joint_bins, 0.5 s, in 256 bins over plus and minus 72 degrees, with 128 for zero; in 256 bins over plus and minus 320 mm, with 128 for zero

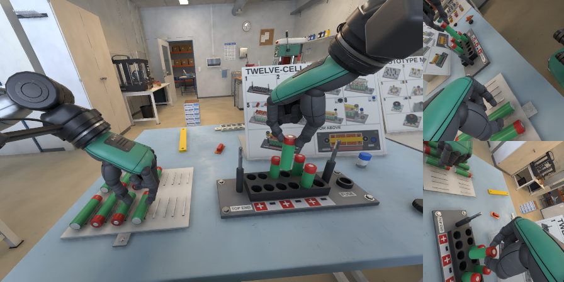R joints 119 44 -58 111 85 -90 11, 534 -88 145, 21 -16 -96, 63 78 1, 7, tips 15 33 124, 15 63 125, 6 45 62, -10 43 55, -22 42 51. L joints 119 73 -74 117 119 -81 -31, 464 200 43, 0 9 -100, -18 98 9, 12, tips 15 -27 124, 15 -66 125, 6 -43 74, -10 -40 66, -21 -39 60. Torso joints 75. Base. Head 9 4. Camera 267 14 269, 89 15 -43, 14 -99 -6

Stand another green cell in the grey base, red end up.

118 134 126 138 121 135 131 0 128 128 128 128 128 128 128 128 128 128 128 128 128 128 128 124 130 127 131 125 132 126 34 128 128 128 128 128 128 128 128 128 128 128 128 128 128 128 128 128 128 128 128 128
